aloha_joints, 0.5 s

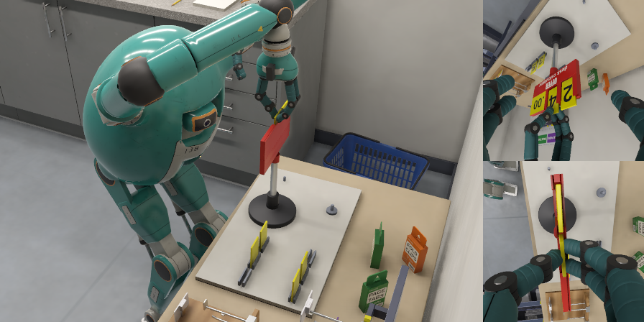R joints 150 60 -82 90 122 -103 52, 465 -102 299, 7 1 -100, 97 24 7, 0, tips 0 -8 145, 12 6 147, -12 7 146. L joints 156 62 -67 121 -69 83 156, 355 -3 330, 46 -32 -83, 58 82 1, 99, tips 0 59 146, 12 -57 147, -12 -58 147. Torso joints 386. Base. Camera 1061 -1018 985, -48 64 -60, 79 61 0
[2.720, 1.085, -1.167, 2.118, -1.197, 1.449, 2.726, 0.79, 0.000, 0.059, 0.146, 0.012, -0.057, 0.147, -0.012, -0.058, 0.147, 2.613, 1.046, -1.438, 1.571, 2.131, -1.801, 0.909, 0.00, 0.000, -0.008, 0.145, 0.012, 0.006, 0.147, -0.012, 0.007, 0.146, 0.386, 0.000, 0.000, 0.000]

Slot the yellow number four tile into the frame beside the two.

[2.717, 1.111, -1.157, 2.136, -1.185, 1.453, 2.721, 0.79, 0.000, 0.059, 0.146, 0.012, -0.058, 0.147, -0.012, -0.058, 0.147, 2.608, 1.048, -1.437, 1.578, 2.129, -1.796, 0.912, 0.00, 0.000, -0.009, 0.145, 0.012, 0.006, 0.147, -0.012, 0.007, 0.146, 0.386, 0.000, 0.000, 0.000]
